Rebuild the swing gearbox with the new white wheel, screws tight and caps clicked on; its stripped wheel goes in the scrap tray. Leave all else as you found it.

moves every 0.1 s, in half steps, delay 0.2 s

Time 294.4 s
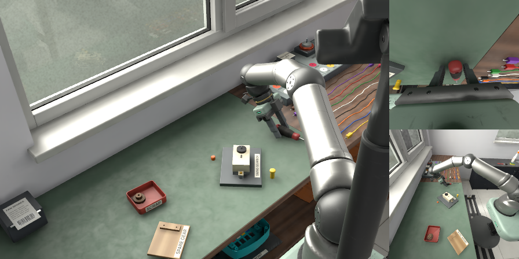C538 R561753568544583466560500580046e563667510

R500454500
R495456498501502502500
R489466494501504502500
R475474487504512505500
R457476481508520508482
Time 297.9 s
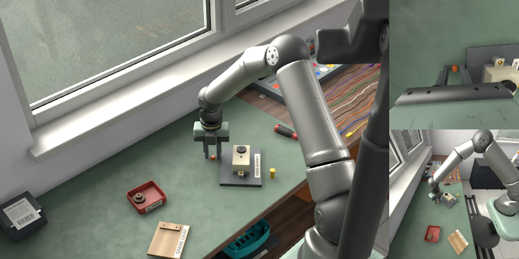C538 R500755540500600500600500491028e546635492

R500500500500500500472
hold
hold
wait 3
R500492500
R502482499
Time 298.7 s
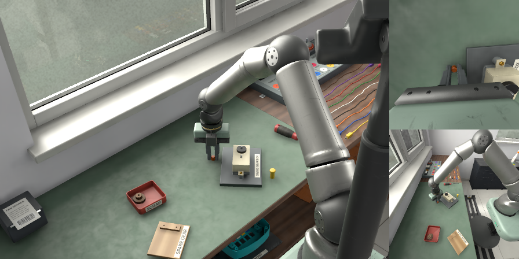C538 R500755540500600500600500491014e546635492

R509466496
R521454493
R539442488
R553438482
R561438479e549452460
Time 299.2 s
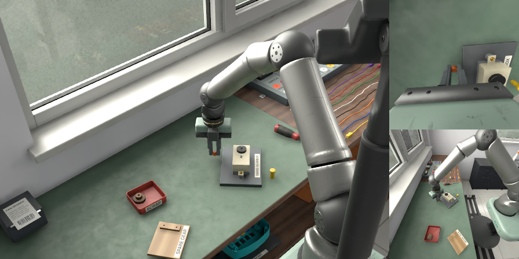C538 R503746539500600500600500491014e550627487

R561446479499500498500e547456461
R555460482
R544476486
R531496491
R519510494
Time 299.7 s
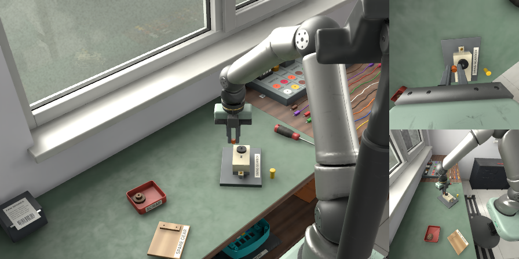C538 R520731534500600500600500491014e561616476

R509516496
R502516499
R498512501
hold
R500500500
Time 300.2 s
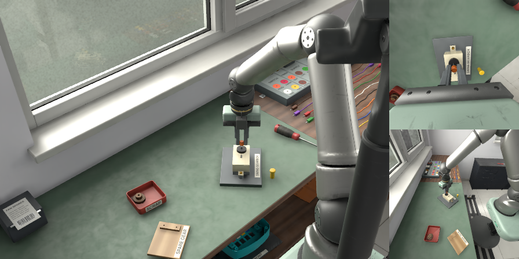C538 R522735533500600500600500491014e562616477

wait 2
R500504500
R501508502
R501510502
R500508500
R500506500
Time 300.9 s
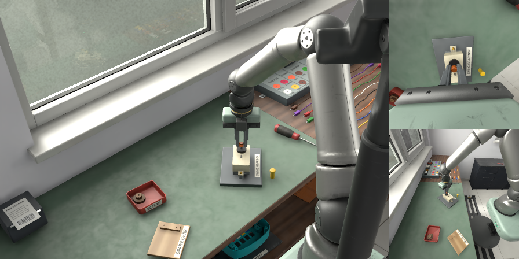C538 R523736533500600500600500491014e562617478

R500502500
hold
hold
R499502498
R499508498
R499514498
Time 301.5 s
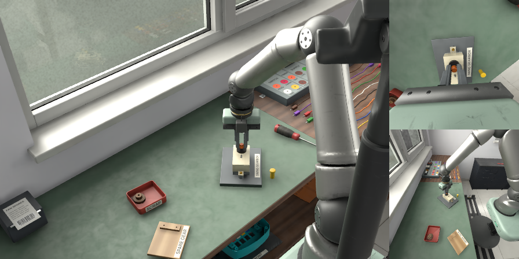C538 R523737533500600500600500491014e561617478

R500516500
R499516498
R499522498
R499528498
R499532498
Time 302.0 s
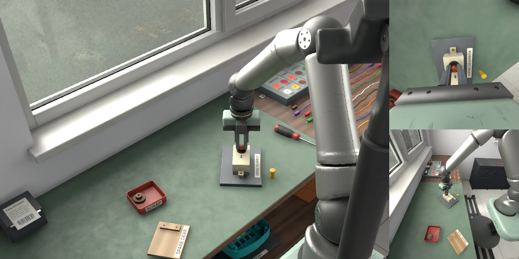C538 R523738533500600501600500491014e561618479

R499534498
R499536498
hold
hold
R499538498
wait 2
R498510501
R499514498
R499510498
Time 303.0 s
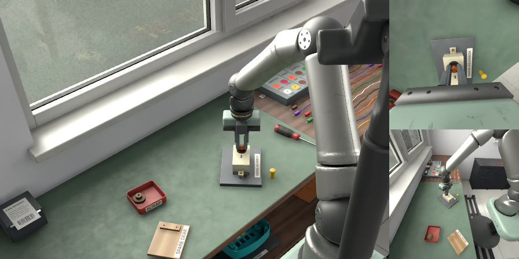C538 R523738533501600500600499491014e561618479

R499506498500500500513
hold
hold
R500500500
hold
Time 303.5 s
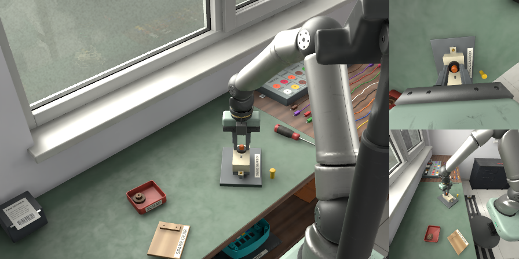C538 R522739533500600500600500491027e561618479

hold
R500492500
R500482500
R504474498
R508470494
R518476486
R529488477500500500505
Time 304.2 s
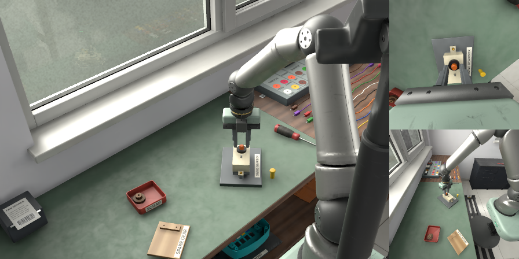C538 R523734533500600500600500491027e562615476

R546504466
R560516456
R565528454
R565536454
R551540462
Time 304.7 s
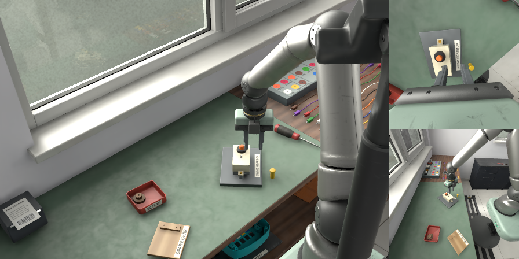C538 R535734524500600500600500491032e567610469

R535540475498502501500e516508513
R518534486e512512519
R507522495500500500500
R501512497
hold
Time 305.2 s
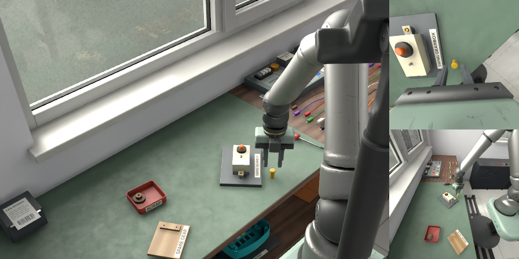C538 R545744516500600500600500490032e570612471

hold
hold
R498508501
R498518501
R498528501
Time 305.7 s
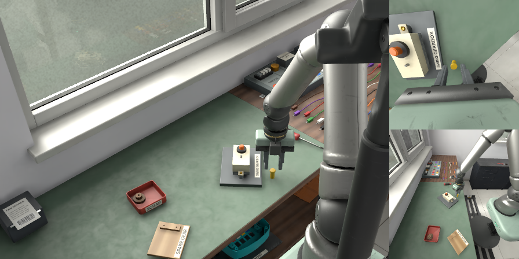C538 R545746516500600500600500490032e570612472

R500532500
R501528502
R500518500
R500508500
hold
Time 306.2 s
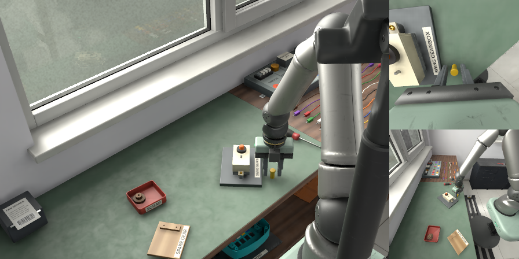C538 R545753516500600500600500490032e568616477

hold
R500500500500500500469
hold
hold
hold
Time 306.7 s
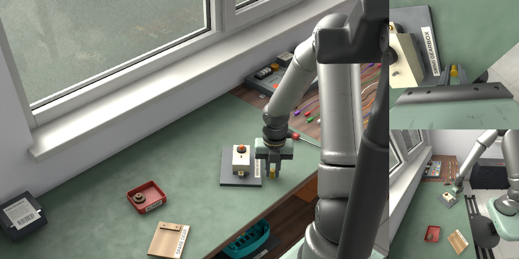C538 R545753516500600500600500490016e568616477

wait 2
R498492501
R496482502
R491466504
R480454508
R460444514
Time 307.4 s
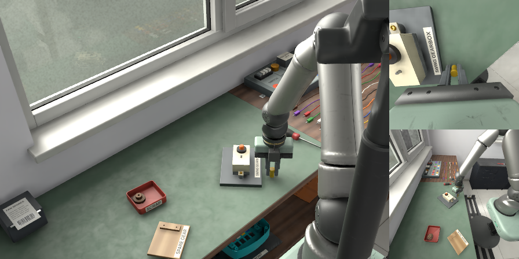C538 R545750516500600500600500490015e568614474

R446440520
R436442524
R436450524
R444464521e486502502
R453478517e489506509
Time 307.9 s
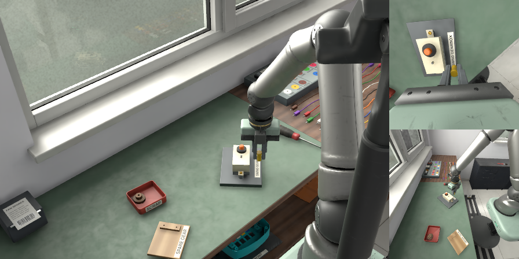C538 R530734522500600500600500490015e564610469

R467498514
R480512508
R493518503
R498518501
hold
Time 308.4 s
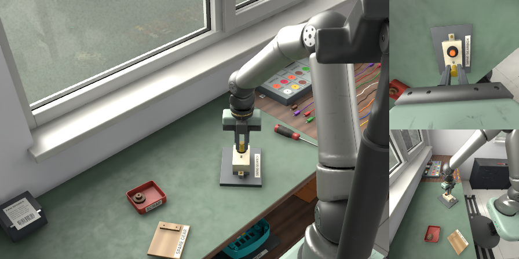C538 R522733525500600500600500490015e561612472

hold
R500500500
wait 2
R500502500
R500506500
R500508500
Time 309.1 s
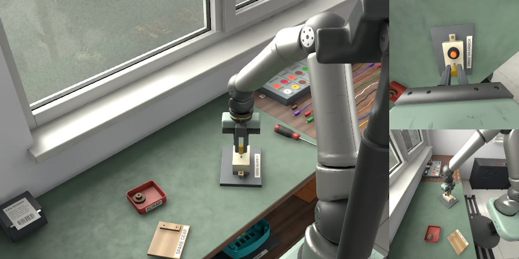C538 R521735525500600500600500490015e561613473

R500508500
R500508500
R500508500
hold
hold
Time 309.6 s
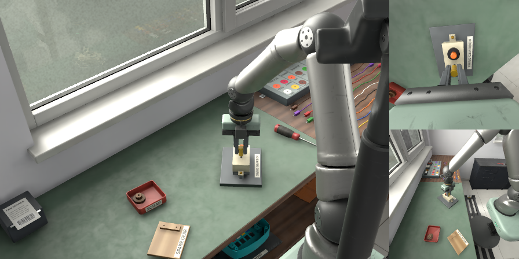C538 R521737525500600500600500490015e560614474

R502508499
R502514499
R502520499
R501526497
R501530497
R501532497
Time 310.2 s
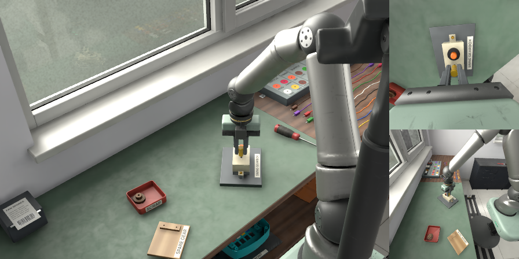C538 R521737525500600500600500490015e560614474

R502534499
hold
R502536499
hold
hold
R501534497
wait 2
R501536497
R501538497
R501540497
R501542497
hold
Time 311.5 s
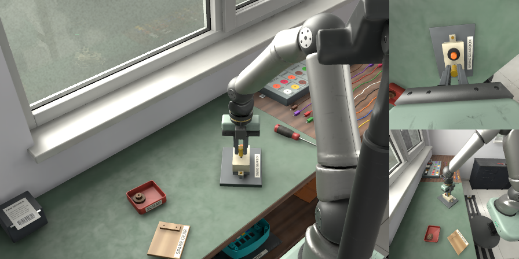C538 R521737525500600501600500490015e560614474

hold
R501532497
R501522497
R501514497
R501510497500498500515
R501508497
hold
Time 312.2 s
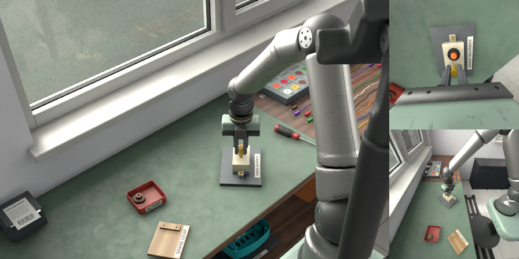C538 R521737525500600501600500491021e560614474

hold
hold
hold
hold
R500492500
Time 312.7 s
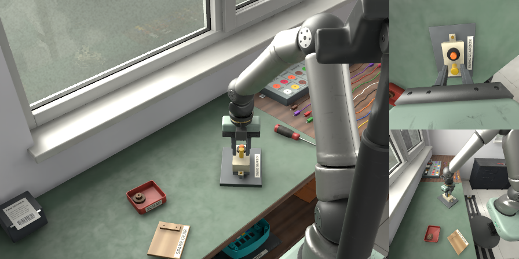C538 R522738525500600500600500491030e560614474

R500482500
R500476500
R500478500
hold
hold
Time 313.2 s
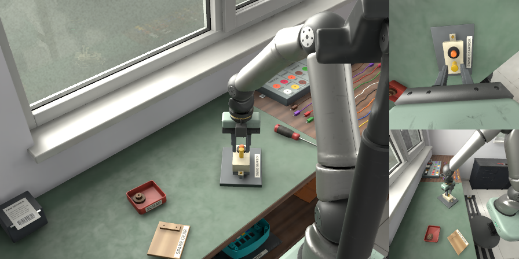C538 R521733525500600501600500491030e561612471

hold
R500500500
R500500500500500500470
hold
hold
hold
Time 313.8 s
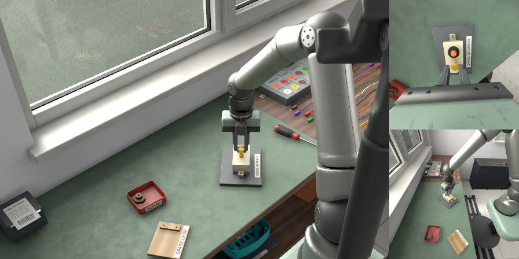C538 R521733525500600500600500491000e561612471

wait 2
R500504500
R500510500
R500514500
R500520500
R500526500
R502530499
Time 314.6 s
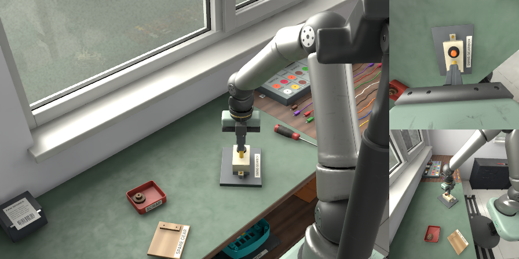C538 R521733525500600501600500491000e560612472

R500532500
R500534500
hold
R500536500
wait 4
R501506502
R500508500
R500500500
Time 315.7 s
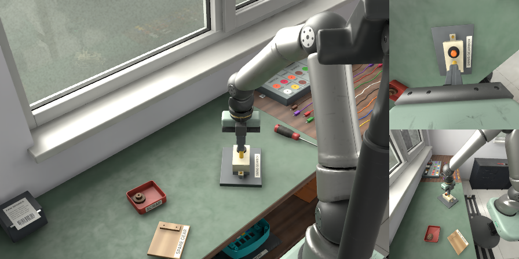C538 R521733525500600500600500491000e560612472

R501490497
R502488499
R500494500
hold
hold
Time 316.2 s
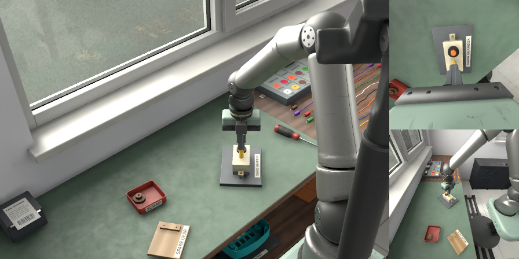C538 R522731525500600500600500491000e561611470

R500492500
R501480497500500500540
R503460492500500500540
R506442489500500500540
R507422484500500500530
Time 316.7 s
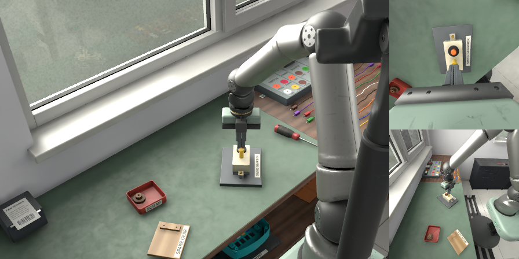C538 R522726524500600500600500491040e561609467

R506412482
R507418484
R505434487
R504456490
R502474495
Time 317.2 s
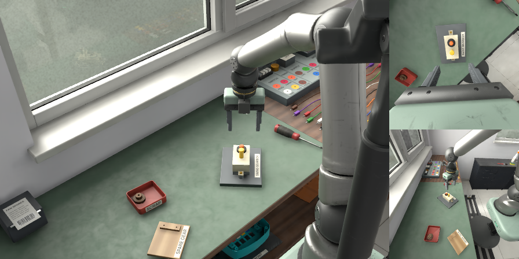C538 R523706520500600501600500491070e563602451

R502490499
R500498500
hold
hold
hold
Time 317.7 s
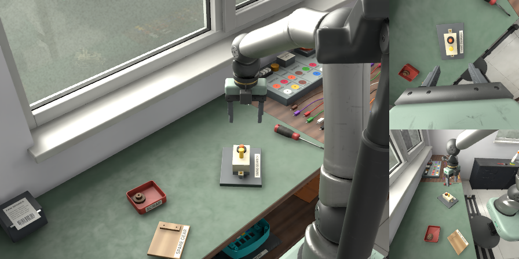C538 R524701519500600500600500491070e563601449

hold
hold
hold
hold
hold
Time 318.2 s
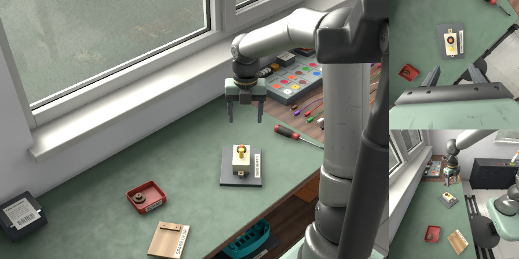C538 R524701519500600500600500491070e563601449

hold
hold
hold
hold
hold
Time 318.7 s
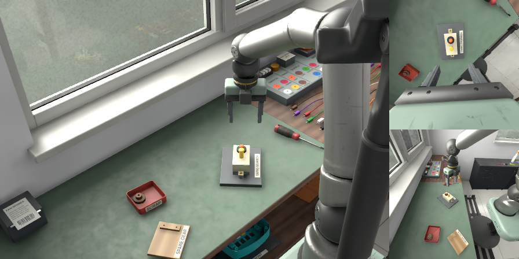C538 R524701519500600500600500491070e563601449

done
